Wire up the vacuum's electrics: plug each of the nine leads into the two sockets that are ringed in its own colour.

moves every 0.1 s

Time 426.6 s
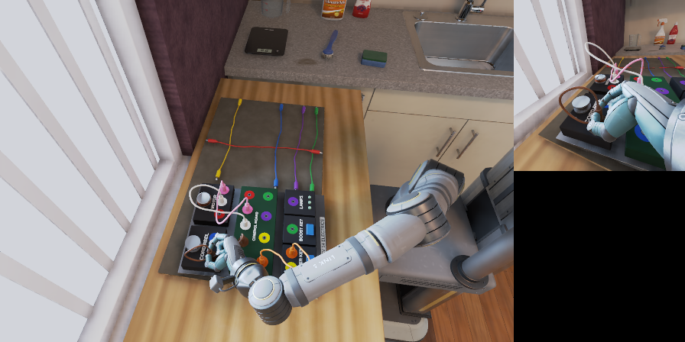C552 R471665318423563513513496599002t516528590i516548591m505538552e575626320

Rt500509496i502490495
Rt501510495i502489494
Rt501511494i502488493
Rt501513494i500488493
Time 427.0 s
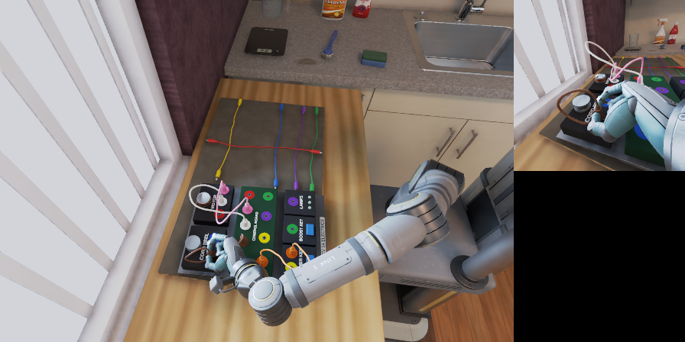C552 R471665318424563513513496599001t515529590i519547591m505538552e575626320

hold
hold
hold
R500499502
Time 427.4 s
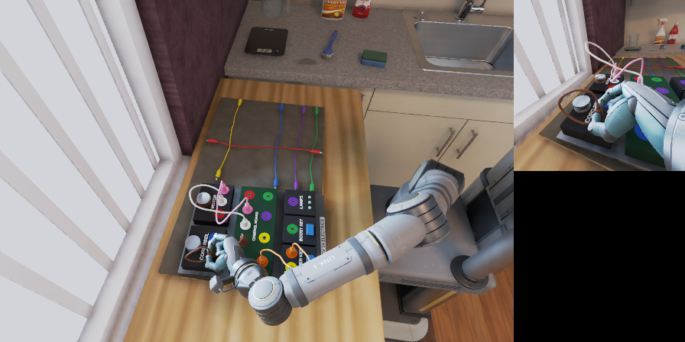C552 R471665318423563513513496599001t514529590i517547592m505538552e575626320

R500498502
R500496502
R499494502t503513493i501488492
R498494504
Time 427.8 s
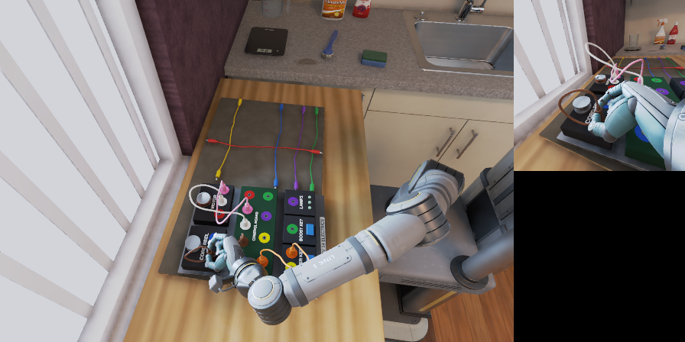C552 R471664318424563513513496599001t514529590i516547592m505538552e575626320

R498495507
R498497508t502511495i501490494
R497499508t502507497i501493496
R497499507t502505498i500494497
